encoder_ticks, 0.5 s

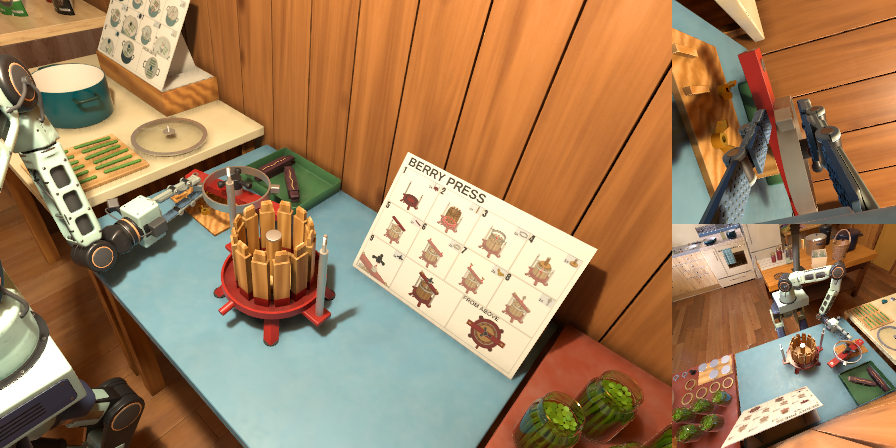R joints -58 71 -12 125 -139 94 108, 520 263 93, 98 21 0, 0 1 100, 34. Torso joints 331. Base. Camera 79 -570 787, 58 48 -66, 68 -73 7
1389,2854,1906,3465,466,3112,3279,34,331,0,0,2048

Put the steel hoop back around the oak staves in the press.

1390,2856,1903,3466,460,3115,3283,9,331,0,0,2048
